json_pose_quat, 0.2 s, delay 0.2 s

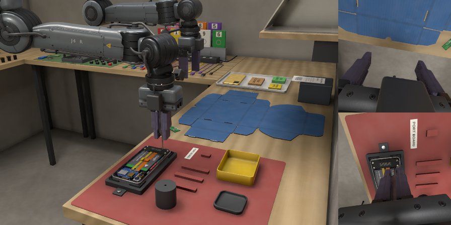R 415 -116 79, 0 0 -100, 100 8 0, 12. L 330 260 140, 0 0 -100, 0 -100 0, 94. Base. Camera 765 -754 426, -42 83 -37, 89 45 -2
{"right": {"position": [0.415, -0.116, 0.079], "rotation": [0.000, 0.678, 0.735, -0.001], "gripper": 0.012}, "left": {"position": [0.330, 0.260, 0.140], "rotation": [0.000, 1.000, 0.000, 0.000], "gripper": 0.094}, "base": [0.000, 0.000, 0.000]}

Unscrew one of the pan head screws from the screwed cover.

{"right": {"position": [0.418, -0.117, 0.076], "rotation": [0.000, 0.912, 0.409, 0.001], "gripper": 0.000}}
